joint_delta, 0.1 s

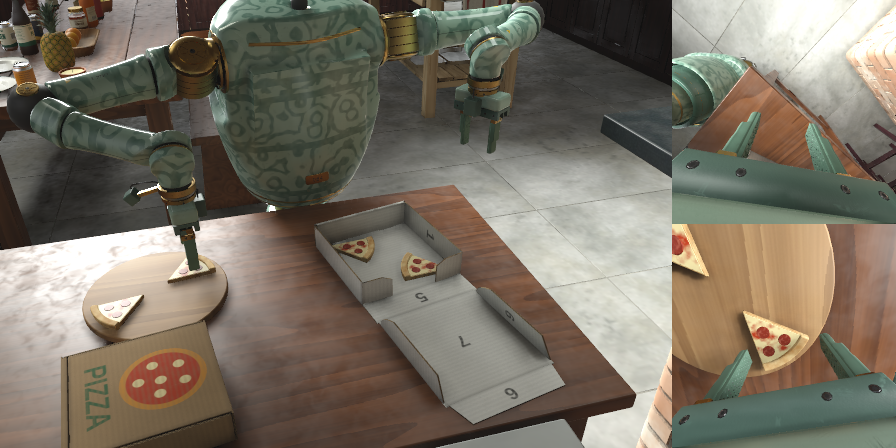R joints 65 87 -72 139 103 -95 -5, 323 -344 50, -1 0 -100, -100 5 1, 89. L joints 118 80 -102 139 131 -111 25, 349 313 154, -1 1 -100, 94 34 -1, 60. Torso joints 242. Base. Camera 1359 -466 718, -78 33 -53, 41 91 -3

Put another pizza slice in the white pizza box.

R476489485486454535488500 B500500500
